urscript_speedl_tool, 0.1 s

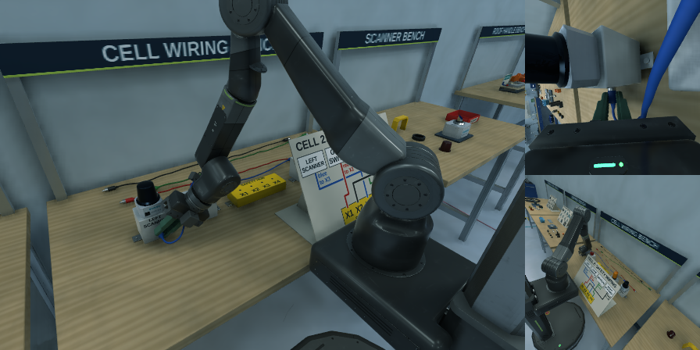R -256 511 571, -73 67 -15, 57 71 41, 13. Base. Camera 553, 1 51 86, 100 -2 0

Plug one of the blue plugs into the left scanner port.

speedl(in_tool([0.000, 0.000, 0.000, 0.00, 0.00, 0.00]), a=5)
rq_move(193)
set_base([-0.003, -0.001, 0.00])
